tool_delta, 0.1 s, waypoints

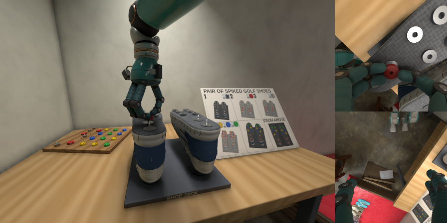R 325 -89 12, 0 100 0, -69 0 72, 126, tips 0 -75 146, 12 74 147, -12 74 147. L -52 75 296, 0 100 -1, 51 1 86, 18, tips 0 19 130, 12 -16 131, -12 -16 131. Base. Head 46 11. Camera 258, 0 19 98, 100 0 0

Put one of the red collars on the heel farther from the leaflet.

R500500500500500500500 L500500506500500500486t500496498i500503498m500503499 B500500500 E497501
